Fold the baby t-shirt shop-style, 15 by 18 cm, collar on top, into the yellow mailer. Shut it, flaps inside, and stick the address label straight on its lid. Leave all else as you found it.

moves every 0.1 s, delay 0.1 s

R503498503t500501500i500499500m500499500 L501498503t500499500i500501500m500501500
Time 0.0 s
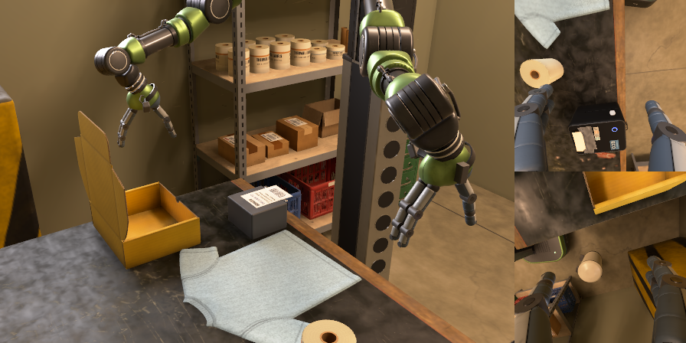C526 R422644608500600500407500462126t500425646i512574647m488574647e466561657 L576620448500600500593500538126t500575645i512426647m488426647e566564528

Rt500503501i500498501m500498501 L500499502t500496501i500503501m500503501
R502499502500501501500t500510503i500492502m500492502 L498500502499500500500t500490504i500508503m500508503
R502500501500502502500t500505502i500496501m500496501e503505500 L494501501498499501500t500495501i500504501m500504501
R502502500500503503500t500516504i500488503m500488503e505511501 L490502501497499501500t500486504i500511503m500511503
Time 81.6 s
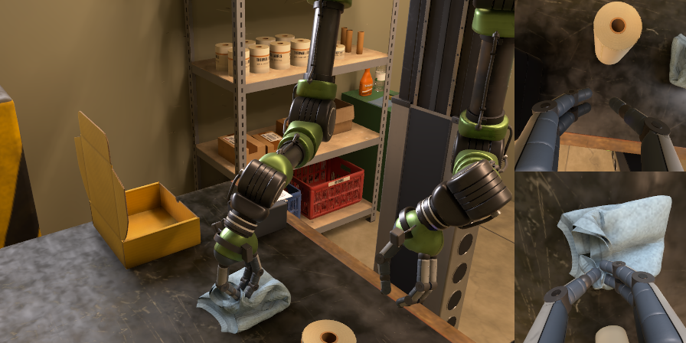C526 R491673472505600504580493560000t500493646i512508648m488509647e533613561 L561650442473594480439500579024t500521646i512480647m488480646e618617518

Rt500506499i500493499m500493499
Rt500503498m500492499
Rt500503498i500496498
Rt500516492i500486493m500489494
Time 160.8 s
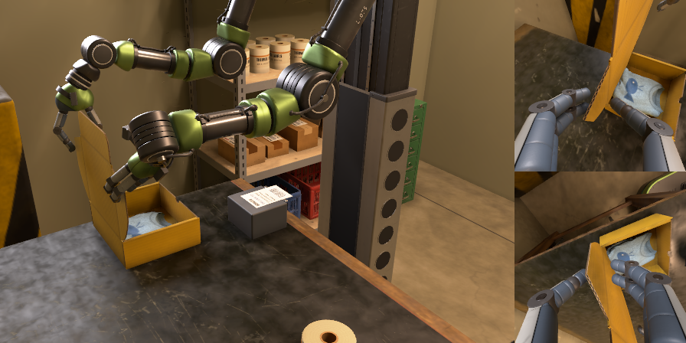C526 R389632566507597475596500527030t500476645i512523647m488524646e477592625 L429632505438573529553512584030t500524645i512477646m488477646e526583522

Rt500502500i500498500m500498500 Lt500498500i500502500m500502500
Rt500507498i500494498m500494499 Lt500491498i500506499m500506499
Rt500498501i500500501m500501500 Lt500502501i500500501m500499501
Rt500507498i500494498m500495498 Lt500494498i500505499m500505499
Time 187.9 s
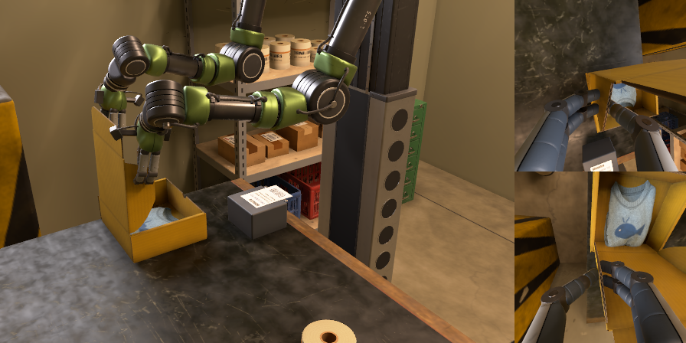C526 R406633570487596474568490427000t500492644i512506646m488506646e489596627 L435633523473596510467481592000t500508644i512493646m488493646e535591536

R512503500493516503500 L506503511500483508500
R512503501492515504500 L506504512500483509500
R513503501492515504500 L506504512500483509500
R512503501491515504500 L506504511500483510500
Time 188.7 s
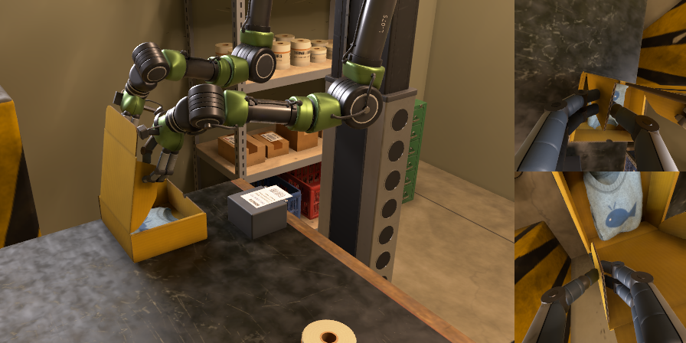C526 R412636570469588465541480411000t500492644i512506646m488506646e498598633 L438635529454589496440472575000t500508644i512493646m488493645e556598546

R513509507493500510500i500483491 L512510509494500511500
R511508506494499510500 L511510507494500510500
R510507505495499508500 L509509506495501508500
R508506504496499507500 L508508505496501506500i500516493m500514494
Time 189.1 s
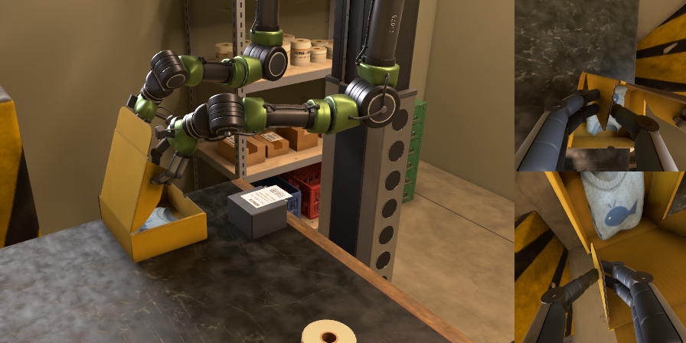C526 R416638573459581459542477412000t500492644i512506646m488506646e507599641 L442638532443581489442470576000t500508644i512493646m488493645e567599550

R506504502497500505500 L505506503497501505500
R504503501498500503500 L503504503
hold
R501501500499499501500 L501502501
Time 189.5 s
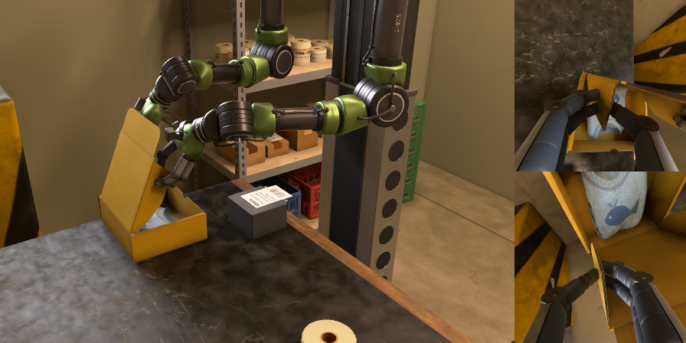C526 R418640574454577456544476413000t500492644i512506646m488506646e511599646 L444640533438577486444469577000t500508644i512493646m488493645e571599551

hold
hold
hold
R502501500500499501500 L501502501500500501500
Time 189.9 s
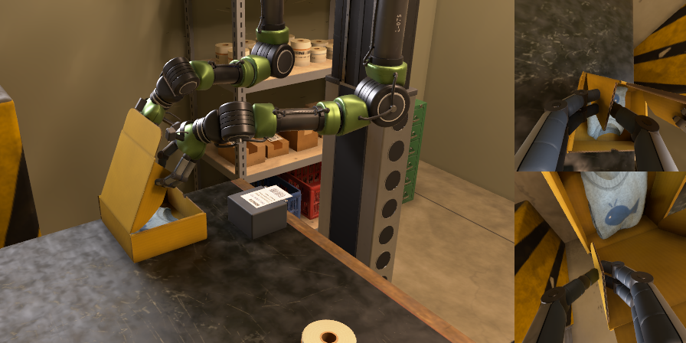C526 R418640574453576455544476414000t500492644i512506646m488506646e511599646 L444640533438577486445469577000t500508644i512493646m488493645e571599551

R503501501499499502500 L502503502499500502500
R505504502498500504500 L504505503498500504500
R506506503497500506500 L506506504496501506500
R509508504495500508500 L508509506495501508500
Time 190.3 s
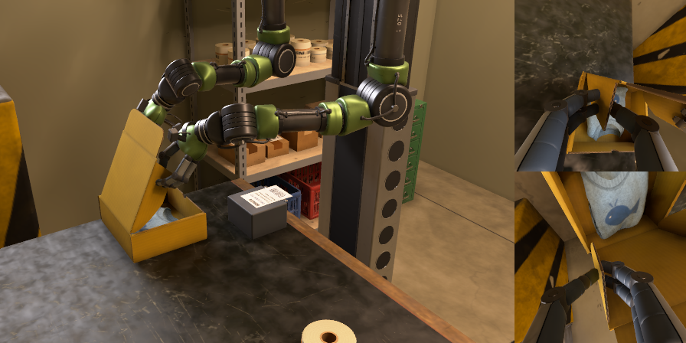C526 R419641574451574454544476414000t500492644i512506646m488506646e512598647 L445641533436575484445469577000t500508644i512493646m488493645e573599552

R511511506494499510500 L509511507494501510500
R511513506493499511500 L510513508493501511500
R511514506493499512500 L510515508493500512500
R511515506492499512500 L510516507493500512500t500483491i500517492
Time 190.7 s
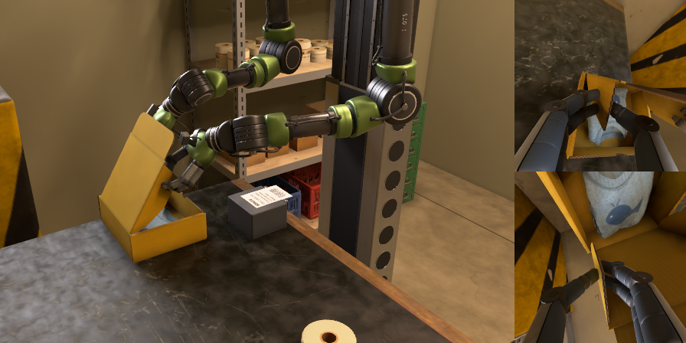C526 R421644576443565449547475415000t500492644i512506646m488506646e517597653 L448644535428566480449469580000t500508644i512493646m488493645e579598553

R511516506492500512500 L510517507493500512500
R510516505492500512500 L509517506492501512500
R509516504493499512500 L508517506492501512500
R508517504493499512500 L508518505492501512500
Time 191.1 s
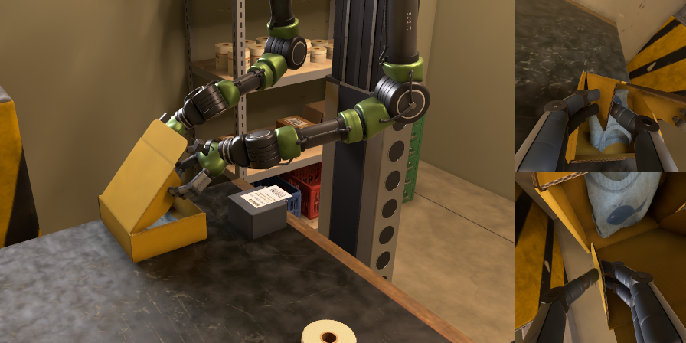C526 R424649578435552444550474417000t500492644i512506646m488506646e521596660 L451649537420554474453469583000t500508644i512493646m488493645e584598554

R508517504493499512500t500518491i500482490 L507518505492501512500
R508517503492499512500 L506518504493500512500
R507516503493499512500 L505517504493500512500
R506515502494500510500 L504515503494500510500
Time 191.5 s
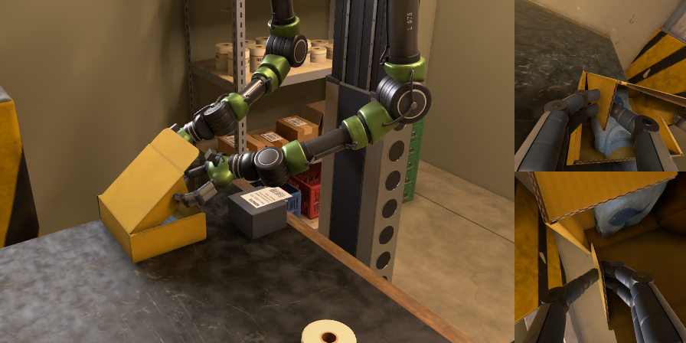C526 R427655579429538440554474420000t500492644i512506646m488506646e522595663 L453654539413540470457470585000t500508644i512493646m488493645e584598554

R504513501495500508500 L503513503494501509500
R503509501496500506500 L502509502496501507500
R502506500497499504500 L501506501497500505500
hold
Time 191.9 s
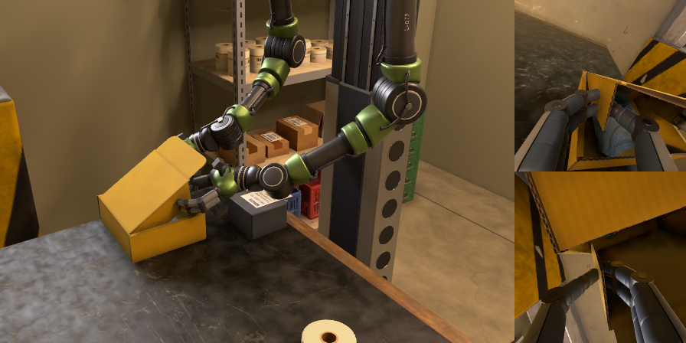C526 R428659580426527438556475421000t500492644i512506646m488506646e521595662 L454658539410530468460472587000t500508644i512493646m488493646e582598553

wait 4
Rt500512494i500488494m500492496
Rt500503499i500497499m500498499
Rt500499500i500501500m500501500
Rt500498500i500502500m500502500
Rt500497500i500503500m500504500
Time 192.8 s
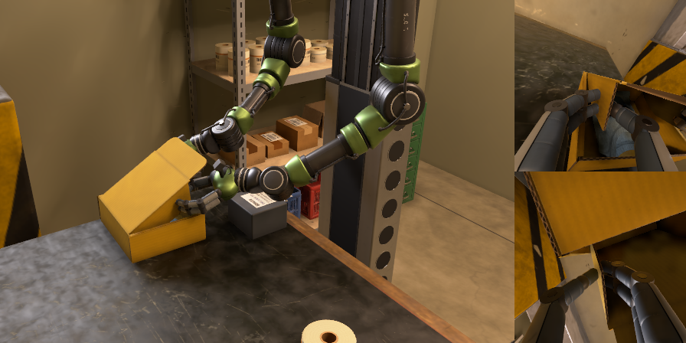C526 R428659580426526438557474422001t500489645i512507647m488507646e521596662 L454659539410528468460472587000t500508644i512493646m488493646e581598553

Rt500495500i500507500m500506500
Rt500486500i500515500m500514501
Rt500485500
Rt500487500
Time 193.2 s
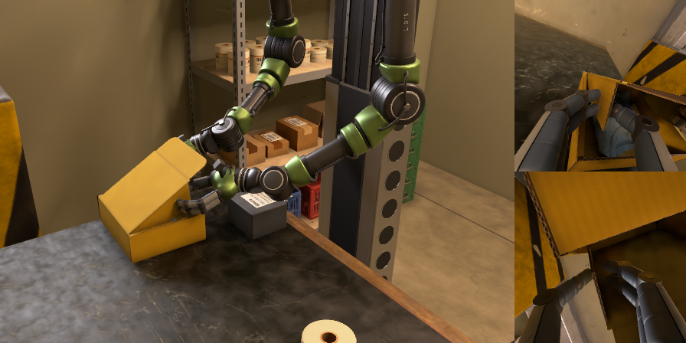C526 R428659580426526438557475422020t500479645i512517647m488517646e521596662 L454659539410528468460472587000t500508644i512493646m488493646e581598553

Rm500504500
Rt500502500
Rt500505500
hold
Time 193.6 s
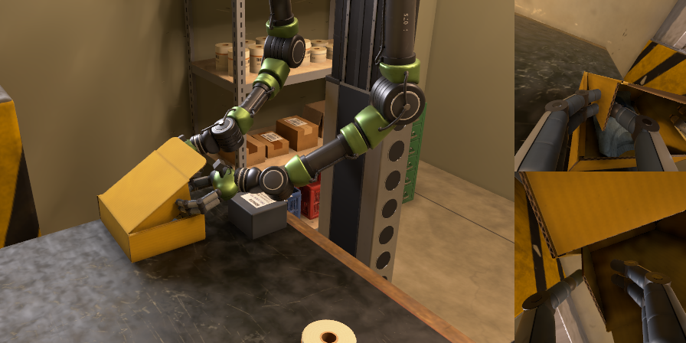C526 R428659580426526438557475422033t500472645i512523647m488522647e521596662 L454659539410528468460472587000t500508644i512494646m488493646e581598553

hold
hold
R504499504t500501500
R508497509500500501500
R513495515
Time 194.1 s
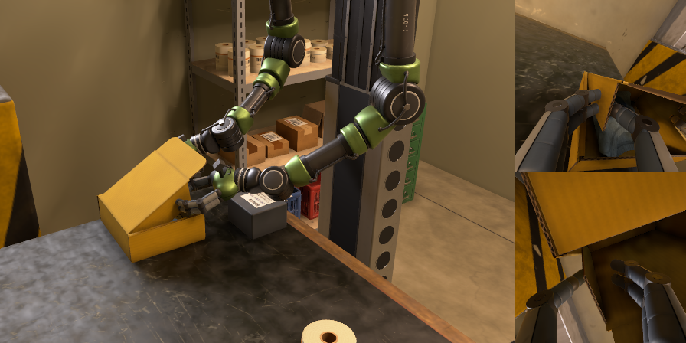C526 R428659580426526438557475422030t500475645i512523647m488523647e521595662 L454659539410528468460472587000t500508644i512494646m488493646e581598553

R516493521
R518491529500501499500
R517488536499502497500i500501500m500501500
R512485541496505493500
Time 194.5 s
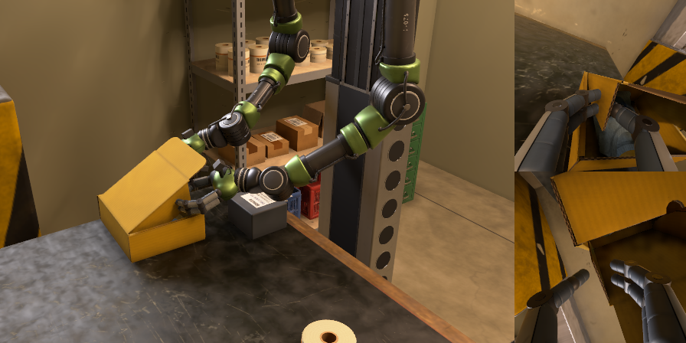C526 R434657588426526438557475422030t500476645i512523647m488523647e525593668 L454659539410528468460472587000t500508644i512494646m488493646e581598553

R507483541494508490500t500499500i500501500m500501500
R504480537492511487500
R503477529490512485500t500498500i500501500m500501500 L501500500
R503471518489513483500t500499500
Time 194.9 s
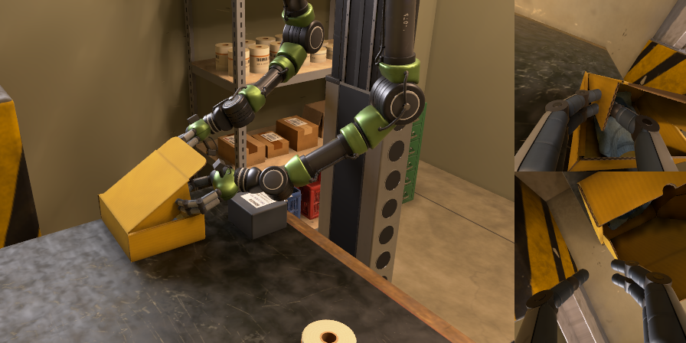C526 R436651601424531443545463419031t500475645i512524647m488524647e536588675 L454659539410528468460472587000t500508644i512494646m488493646e581598553

R503466507489513483500t500499500i500502500m500502500
R503461499489513483500t500499500
R504459495490513483500t500498500i500502500m500502500
R505459493490513482500
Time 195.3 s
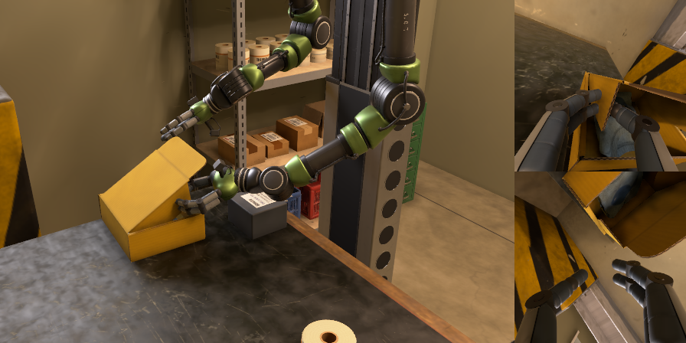C526 R437640604423540450524446420035t500474645i512525647m488525647e541585678 L454659539410528468460472587000t500508644i512494646m488493646e581598553

R505461491490513482500i500502500m500502500
R506468488490512482500i500501500m500501500
R507475485490512482500t500499500i500501500m500501500
R509483480490512482500
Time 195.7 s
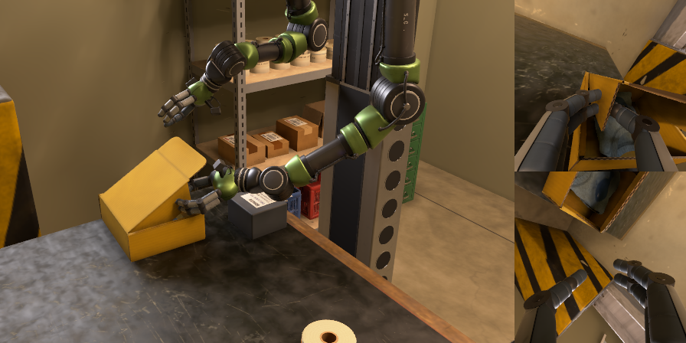C526 R438628601425550457499434425038t500472645i512527647m488527647e539586676 L454659539410528468460472587000t500508644i512494646m488493646e581598553

R510488475490513482500t500499500i500501500m500501500
R513493467490513482500t500499500
R515494462490513483500t500499500i500502500m500502500
R517495458491512483500t500499500
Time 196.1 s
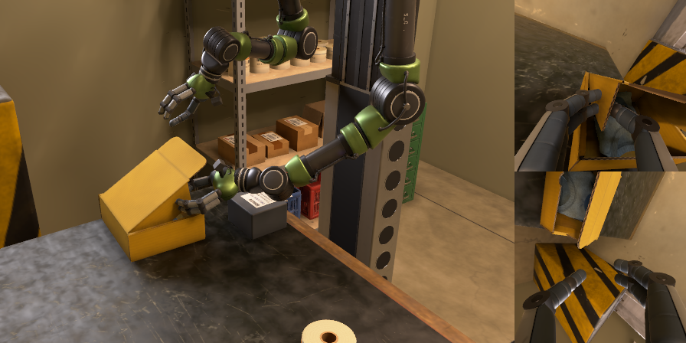C526 R442624593431560461474428435039t500471645i512528647m488528647e530591671 L454659539410528468460472587000t500508644i512494646m488493646e581598553

R517496457491511484500t500498500
R518496457491511484500
R517498458491511485500i500501500m500501500
R516500463492510487500
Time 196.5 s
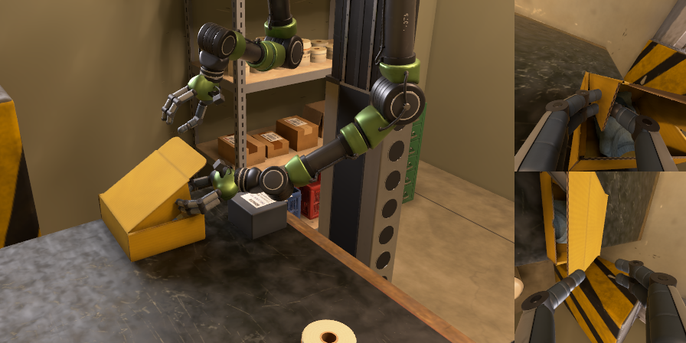C526 R448623578437569463452429448043t500469645i512529647m488529647e519596661 L454659539410528468460472587000t500508644i512494646m488493646e581598553

R513505471493508489500
R510509481495506491500
R507511489496504494500
R505512494
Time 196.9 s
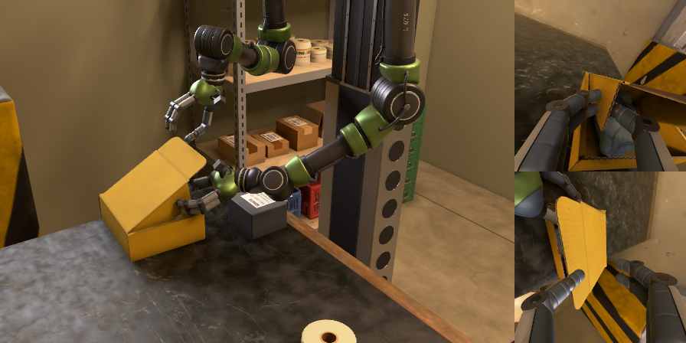C526 R452625568443574464439433459043t500469645i512530647m488530647e514598653 L454659539410528468460472587000t500509644i512495646m488493646e581598553

R503512496
R502512499
R501511500
R501510501
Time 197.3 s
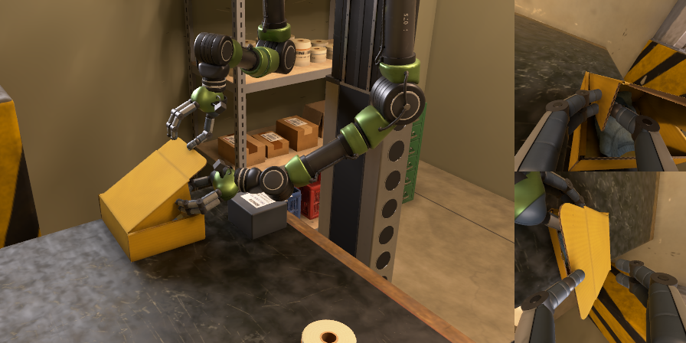C526 R453629567443574464437433460043t500469645i512530647m488530647e513598653 L454659539410528468460472587000t500509644i512495646m488493646e581598553

R501509500
R501506500
hold
hold
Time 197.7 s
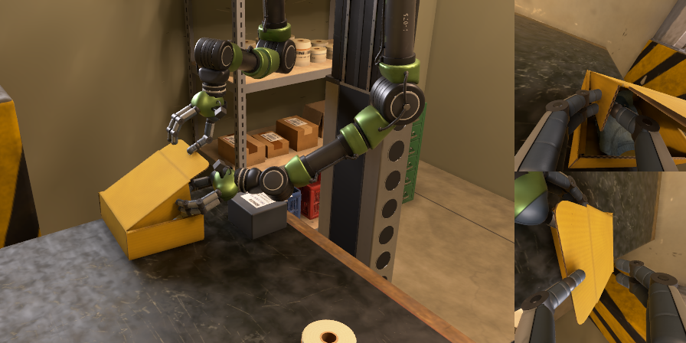C526 R453632567444574464437433460043t500470645i512530647m488530647e514598654 L454659539410528468460472587000t500508644i512495646m488492646e581598553

Rt500498501
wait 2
R501499501
R501498501t500498500
R501497501t500497500
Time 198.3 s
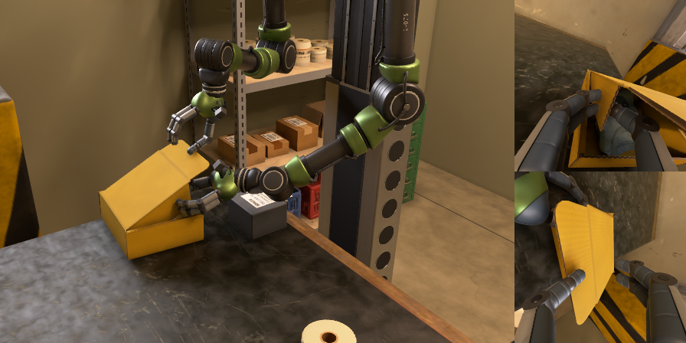C526 R453632567444574464437433460043t500470646i512530647m488530647e514598654 L454659539410528468460472587000t500508644i512495645m488492646e581598553

R500496501
hold
hold
Rt500499500
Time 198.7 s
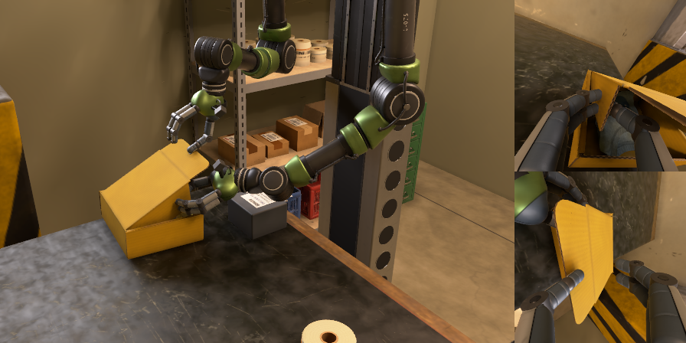C526 R453631567444574464437433460045t500468646i512530647m488530647e514598654 L454659539410528468460472587000t500508644i512495645m488492646e581598553

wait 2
Lt500491496i500508496m500507497
Rt500500499 Lt500499500i500501500m500501500
Rt500501500 Lt500501500i500499500m500499500
Lt500502500i500497500m500498500
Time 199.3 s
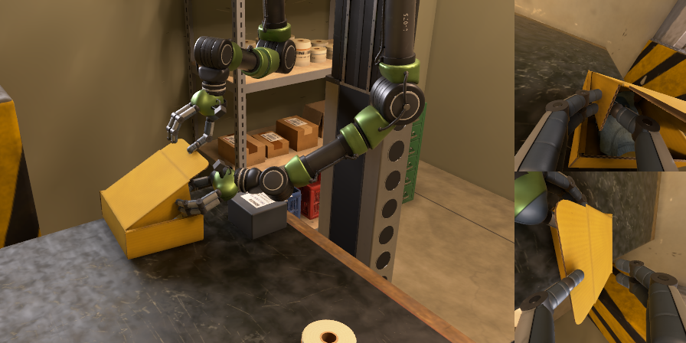C526 R453631567444574464437433460044t500468645i512530647m488530647e514598654 L454659539410528468460472587000t500510645i512494646m488491646e581598553

Lt500503499i500496499m500497499
Lt500508499i500490500m500493499
Lt500512501i500486501m500487500
Lt500510501i500488501m500487500
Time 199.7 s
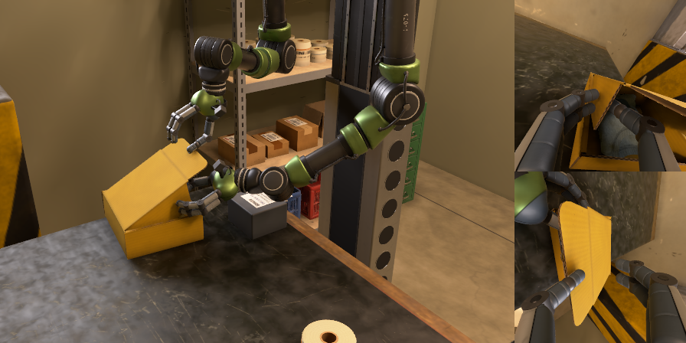C526 R453631567444574464437433460043t500469645i512530647m488530647e514598654 L454659539410528468460472587012t500516644i512487645m488485646e581598553

Rt500499501 Lm500493501
Lm500499500
Rt500499500 Lt500501500i500498500
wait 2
Rt500498500 L506499503
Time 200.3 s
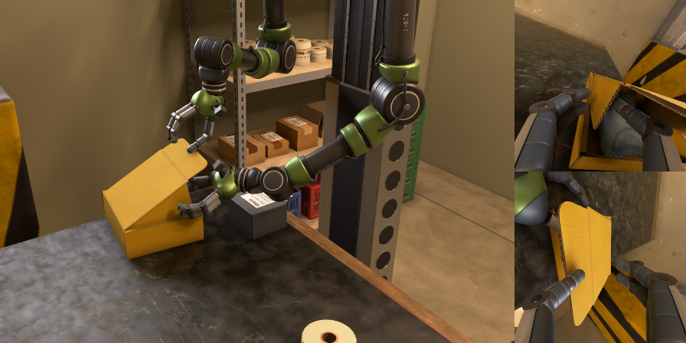C526 R453631567444574464437433460043t500469646i512530647m488530647e514598654 L454659539410528468460472587030t500524645i512477646m488477646e581598553

L512497505
L521495509
Rt500499500 L527492510t500502500i500498500m500499500
L534490503500501497500
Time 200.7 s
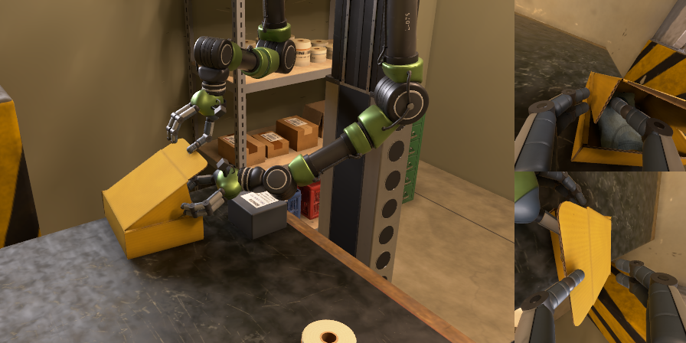C526 R453631567444574464437433460044t500469646i512530647m488530647e514598654 L457658540410528468460472587030t500524645i512477646m488477646e584598553

L536486491500501495500t500503500i500497500m500497500
L533483476501502491500m500498500
L527482466501502488500t500504500i500496500m500496500
L514481461501503484500
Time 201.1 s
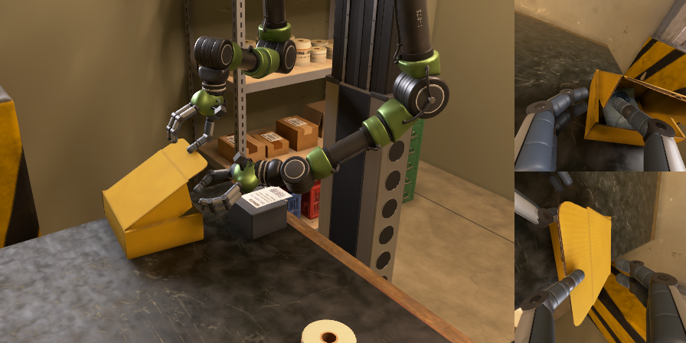C526 R453631567444574464437433460044t500469646i512530647m488530647e514598654 L468654539411533469460473588035t500527645i512474646m488475646e596595557

L502481461501503482500t500504500i500496500m500496500
L488480460501503481500t500503500i500497500m500497500
L478481461501503480500t500504500i500496500m500496500
L469483463501503479500t500504500i500496500m500496500
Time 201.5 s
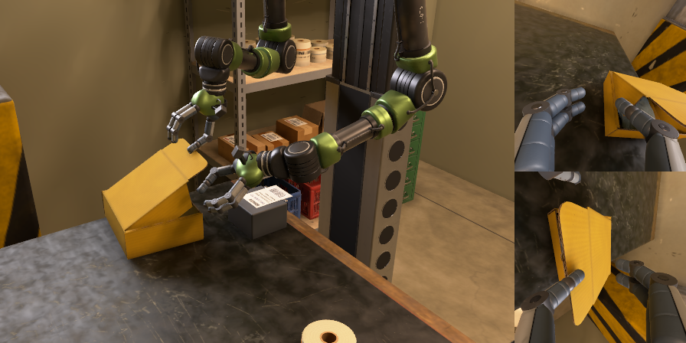C526 R453631567443574464437433460044t500469646i512530647m488530647e514598654 L470648526417549473459480589043t500531645i512470646m488471647e594594565

L463487468501502478500t500504500i500496500m500496500
L457492477501502477500t500504500i500496500m500496500
Rt500500499 L453496485502503478500t500504500i500496500m500496500
L450499493502503478500t500504500i500496500m500495500
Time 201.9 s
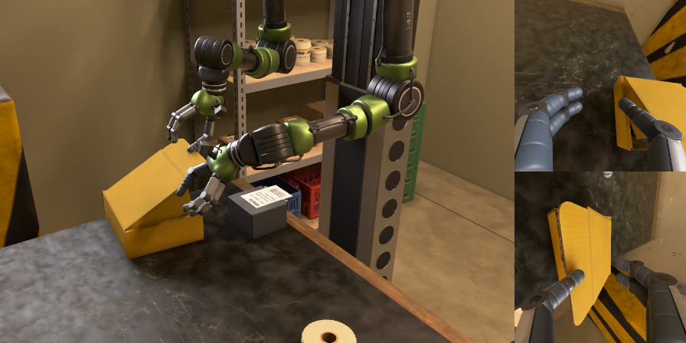C526 R453631567444574464437433460044t500468646i512530647m488530647e514598654 L459644515431568477459489590052t500535645i512466646m488466647e578598556

L448500497502503479500t500504500i500496500
Rt500500501 L447501502501503480500t500504500i500496500m500495500
L447501505501503482500t500504500i500496500
L449503509501503485500t500504500i500495500m500495500
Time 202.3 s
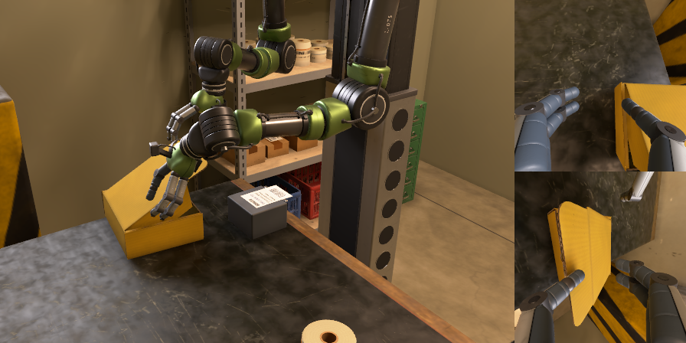C526 R453631567444574464437433460044t500469645i512530647m488530647e514598654 L442645513449584480460497592061t500540645i512461646m488461647e555597544

L453505514501502488500t500504500
R502498501 L457510520501501492500t500503500i500496500m500496500
R502497501t500499500 L460515525500501495500t500504500i500496500m500496500
R502496501 L463519530500501497500
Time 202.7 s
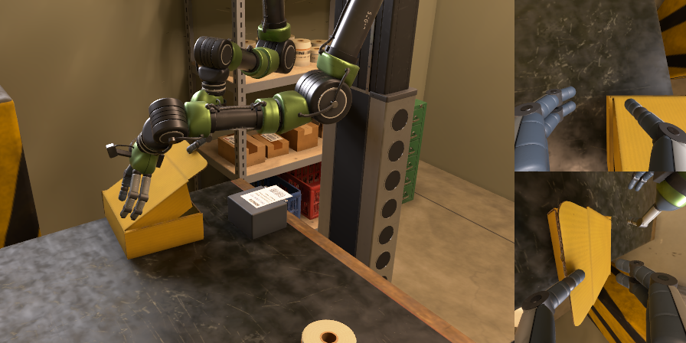C526 R453631567444574464437433460043t500469646i512530647m488530647e514598654 L425647516463591482462502593071t500544645i512457646m488457647e534591539

R501496500 L466521532500501498500t500503500i500497500m500497500
R501496500 L472520530
R501496500 L477518525501500499500t500502500i500498500m500498500
R501496500 L484514519
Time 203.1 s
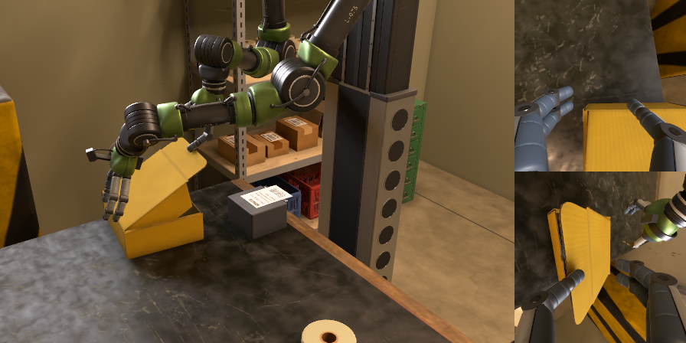C526 R453630567444574464437433460044t500469646i512530647m488530647e514598654 L413654527466592483463504593077t500548645i512453647m488453647e521584539

R501496500 L490509513
L495505508500500500500
hold
hold
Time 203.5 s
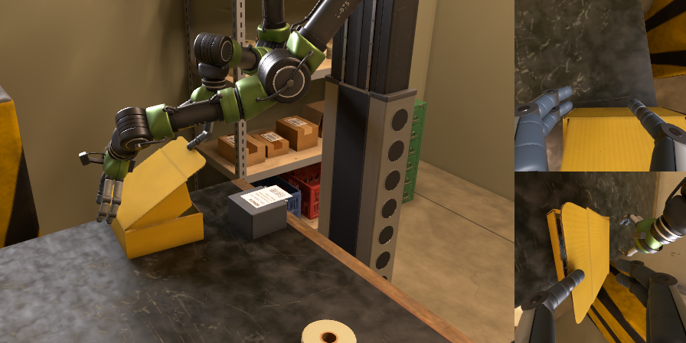C526 R453629567444574464437433460044t500469646i512530647m488530647e513598654 L408658532466593483463504593079t500549645i512452647m488452647e515580540

hold
hold
L505498502
L510496505
L518493510
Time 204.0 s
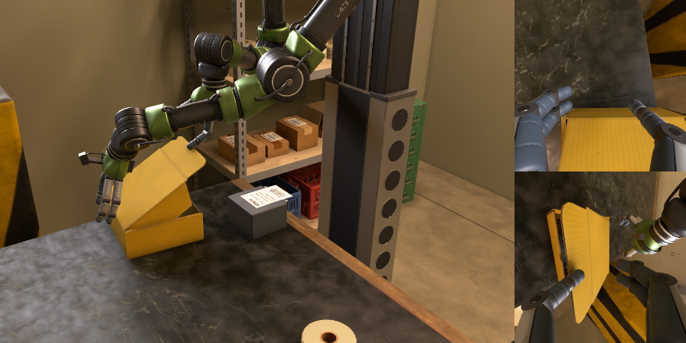C526 R453629567444574464437433460044t500469646i512530647m488530647e513598654 L408658532466593483463504593079t500549645i512452647m488452647e514580541

Rt500501500 L523490514
L528489517
L529489518
L526490516
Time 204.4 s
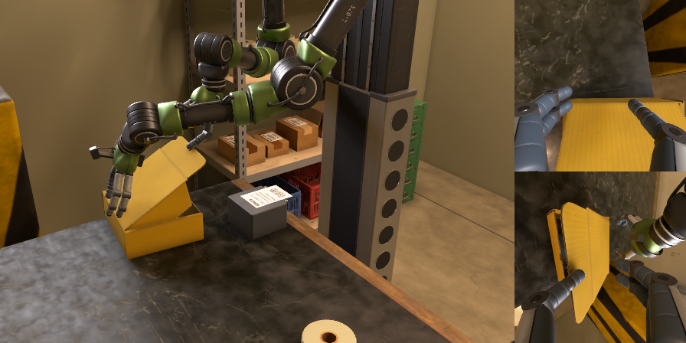C526 R453629567444574464437433460043t500469646i512530647m488530647e513598654 L414656536466593483463504593079t500549645i512452647m488452647e523586543

L521493513
Rt500499500 L515497509
L511502506
L508506504
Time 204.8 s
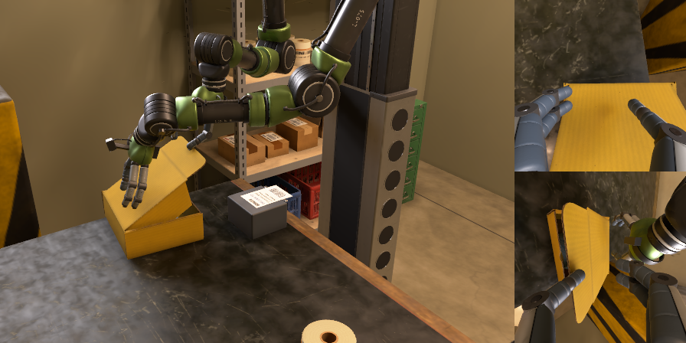C526 R453629567444574464437433460043t500469646i512530647m488530647e513598654 L422653541466593483463504593079t500549645i512452647m488452647e532591546

L506507503
L505507502
L504506502
hold
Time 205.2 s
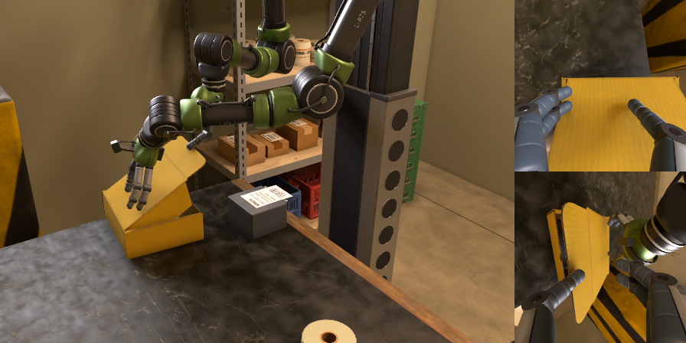C526 R453629567444574464437433460043t500469646i512530647m488530647e513598653 L424655542466593483463504593079t500549645i512452647m488452647e534592546

hold
L502500500
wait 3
L502501500
hold
R502499501i500499500m500499500 L502502501
R504498502500501501500t500501500
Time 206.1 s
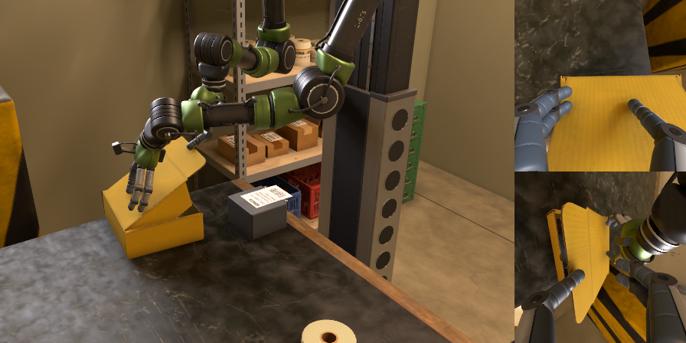C526 R453629567444574464437433460043t500469646i512530647m488530647e513598654 L424656542466593483463504593080t500549645i512452647m488452646e534592546

R506497503499502502500
R510496505498504504500
R514495506497505505500i500499500m500499500
R516495507496506507500t500505499i500496499m500496499
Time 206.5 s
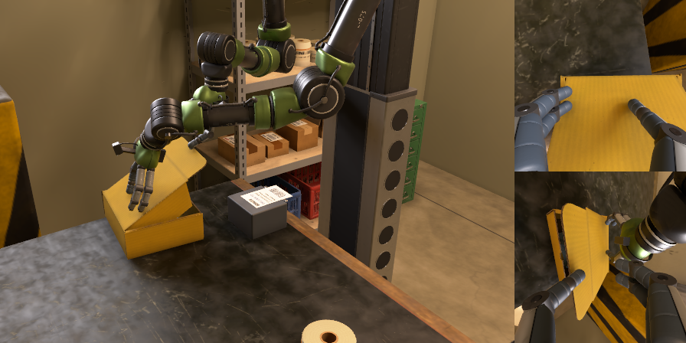C526 R454628568441573464438431462042t500470646i512529647m488529647e514597656 L424657542466593483463504593080t500549645i512452646m488452646e534592546

R517496507495506508500t500503500i500497500m500497500
R516499506494505510500t500506499i500495499m500495499
R516503504493504512500t500501500i500498500m500498500
R517509502492502516500t500506499i500495499m500495499
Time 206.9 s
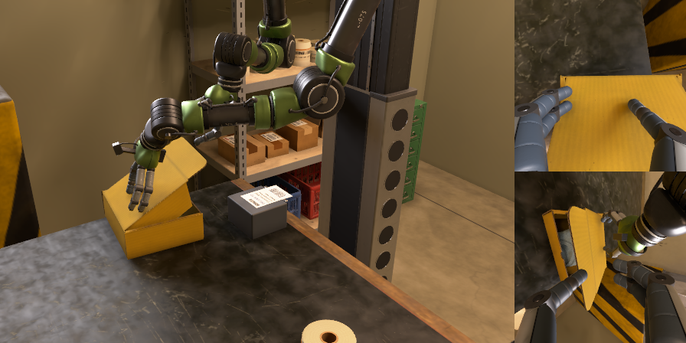C526 R459627570433565465442424470035t500474645i512526646m488526646e515596664 L424657542466593483463504593080t500549645i512452646m488452646e534592546

R517512500491501518500t500501500i500499500m500499500 Lm500500501
R517514499490499519500t500505499i500496499m500496499
R516514499490498518500t500500501i500499501m500499501
R514512499492498515500t500505499i500496499m500496499 L502501500
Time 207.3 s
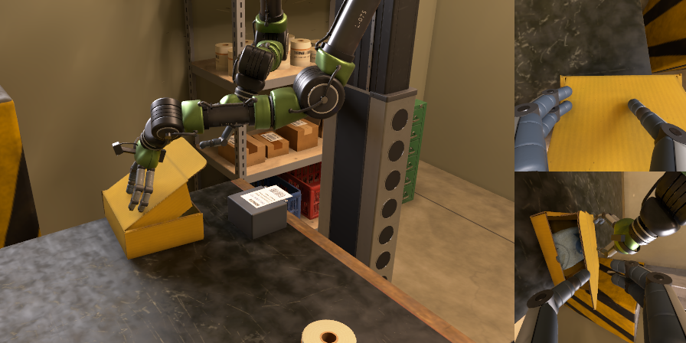C526 R464630570421547461457412479028t500477645i512522646m488522646e511593674 L424657542466593483463504593080t500549645i512452647m488452647e534592546

R510509498494498511500t500499501i500501501m500501501
R506505499497499507500
Rt500497501
hold
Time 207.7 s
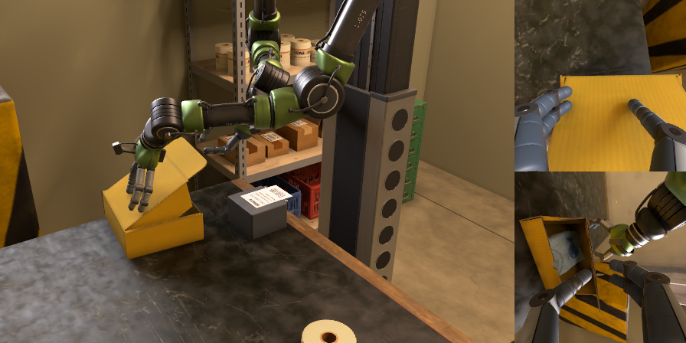C526 R467633570416532457472405486026t500478645i512521646m488521646e505592677 L424657542467593483463504593080t500549645i512452647m488452647e534592546

hold
R500500499t500501500i500499500m500499500
R498501498t500501500 Lm500500499
R496504496499500501500t500505499i500496499m500496499
